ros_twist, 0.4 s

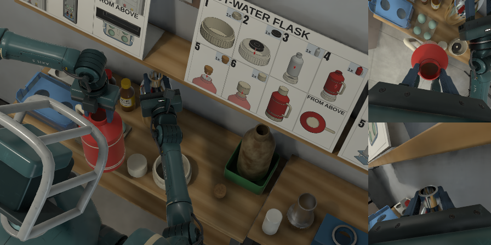R 633 106 241, 75 65 -9, 66 -75 2, 41. L 405 134 332, 0 1 -100, 23 -97 -1, 50. Base. Camera -223 -440 1665, 46 24 -85, 50 -87 3

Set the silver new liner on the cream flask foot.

right_twist: {linear: {x: -0.144, y: -0.136, z: 0.081}, angular: {x: 0.02, y: -0.01, z: 0.10}}
right_gripper: {position: 0.030}
left_twist: {linear: {x: 0.000, y: 0.000, z: 0.000}, angular: {x: 0.00, y: 0.00, z: 0.00}}
left_gripper: {position: 0.037}
cmd_vel: {linear: {x: 0.000, y: 0.000}, angular: {z: 0.000}}
